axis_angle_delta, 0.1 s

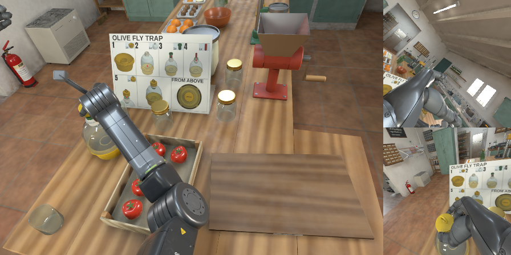R 588 153 216, 1 72 -69, 100 -2 0, 31, tips 14 15 124, 14 76 125, 7 45 63, -11 43 56, -22 41 51. L 508 222 505, -11 -99 7, -94 9 -32, 96, tips 15 12 123, 21 -106 124, 4 -106 125, -13 -107 122, -28 -104 102. Camera 127 -317 681, 65 20 -74, 20 -98 -10

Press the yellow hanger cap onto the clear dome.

right position: 0.0 -0.3 0.0; gripper: 1.6; thumb: 0.2 3.0 -0.7; index: 0.5 -2.9 -0.8; middle: 0.0 0.0 0.0; ring: 0.0 0.0 0.0; little: 0.0 0.0 0.0
left position: 0.0 0.0 0.0; rotation: 0.99 0.15 -0.01 0.1
